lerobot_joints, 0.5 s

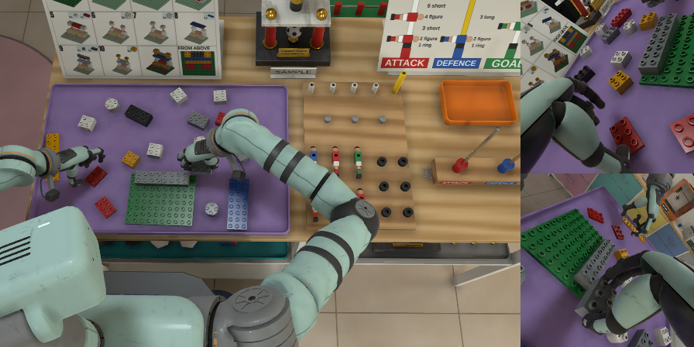R joints 48 47 -50 102 104 -73 -18, 434 -97 872, 1 0 -100, 4 100 0, 42, tips 13 12 104, 20 67 105, 5 67 105. L joints 37 62 -52 116 69 -52 39, 425 167 848, -10 -14 -99, -80 60 -1, 37, tips 13 -6 95, 13 -73 96, 5 -37 62. Torso joints 272. Base. Camera 19 -237 1949, 35 0 -94, 1 -100 0
{"right_j1.pos": 47.6, "right_j2.pos": 47.3, "right_j3.pos": -49.8, "right_j4.pos": 102.2, "right_j5.pos": 103.7, "right_j6.pos": -72.6, "right_j7.pos": -18.0, "right_grip.pos": 53, "right_thumb_x.pos": 13.0, "right_thumb_y.pos": 12.3, "right_thumb_z.pos": 104.4, "right_index_x.pos": 19.8, "right_index_y.pos": 67.3, "right_index_z.pos": 105.2, "right_middle_x.pos": 4.9, "right_middle_y.pos": 67.3, "right_middle_z.pos": 104.9, "left_j1.pos": 36.7, "left_j2.pos": 62.3, "left_j3.pos": -52.1, "left_j4.pos": 115.7, "left_j5.pos": 69.0, "left_j6.pos": -51.9, "left_j7.pos": 39.4, "left_grip.pos": 46, "left_thumb_x.pos": 12.8, "left_thumb_y.pos": -5.5, "left_thumb_z.pos": 94.8, "left_index_x.pos": 12.9, "left_index_y.pos": -73.1, "left_index_z.pos": 95.6, "left_middle_x.pos": 5.0, "left_middle_y.pos": -36.7, "left_middle_z.pos": 62.2, "t1.pos": 271.8, "forward.pos": 0.0, "left.pos": 0.0, "turn_left.pos": 0.0}

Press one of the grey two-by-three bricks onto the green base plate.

{"right_j1.pos": 46.0, "right_j2.pos": 41.3, "right_j3.pos": -55.4, "right_j4.pos": 109.4, "right_j5.pos": 91.2, "right_j6.pos": -69.7, "right_j7.pos": -7.1, "right_grip.pos": 34, "right_thumb_x.pos": 13.0, "right_thumb_y.pos": 31.3, "right_thumb_z.pos": 101.4, "right_index_x.pos": 19.1, "right_index_y.pos": 57.8, "right_index_z.pos": 104.1, "right_middle_x.pos": 5.9, "right_middle_y.pos": 58.3, "right_middle_z.pos": 103.9, "left_j1.pos": 36.7, "left_j2.pos": 62.3, "left_j3.pos": -52.1, "left_j4.pos": 115.7, "left_j5.pos": 69.0, "left_j6.pos": -51.9, "left_j7.pos": 39.5, "left_grip.pos": 46, "left_thumb_x.pos": 12.9, "left_thumb_y.pos": -5.1, "left_thumb_z.pos": 94.6, "left_index_x.pos": 13.0, "left_index_y.pos": -73.1, "left_index_z.pos": 95.5, "left_middle_x.pos": 5.0, "left_middle_y.pos": -36.7, "left_middle_z.pos": 62.7, "t1.pos": 271.8, "forward.pos": 0.1, "left.pos": -0.1, "turn_left.pos": 0.0}
